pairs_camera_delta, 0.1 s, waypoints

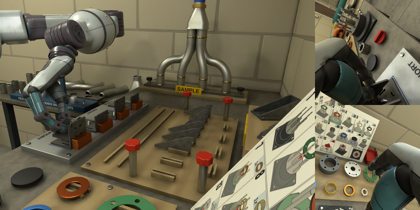R -341 -101 186, -2 94 33, 70 25 -67, 119, tips 21 -14 152, 30 130 154, 6 130 155. L -236 50 555, 39 92 5, 42 -22 88, 0, tips 22 -48 152, 31 -66 154, 6 -67 154. Base. Camera 295, 2 -94 -33

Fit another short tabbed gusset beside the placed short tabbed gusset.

R: position x=-1 y=+0 z=+0 rotation rx=-0.1 ry=+0.7 rz=+0.0 | L: position x=+1 y=+3 z=+1 rotation rx=+0.2 ry=+0.2 rz=+0.4 thumb thumb_x=+3 thumb_y=-22 thumb_z=-9 index index_x=-2 index_y=+13 index_z=-6 middle middle_x=+0 middle_y=+8 middle_z=-4 | base forward=+0 left=+0 turn_left=+0.0
